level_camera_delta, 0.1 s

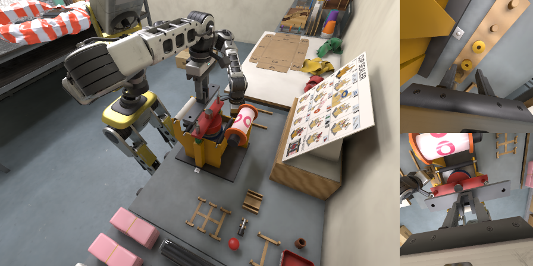R -10 393 543, -1 100 -1, -45 -1 -89, 34. L 140 688 704, 0 100 0, 8 0 100, 44. Base. Camera 749, -3 74 67, 100 5 0

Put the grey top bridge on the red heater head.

R519508515500500499467 L500500500
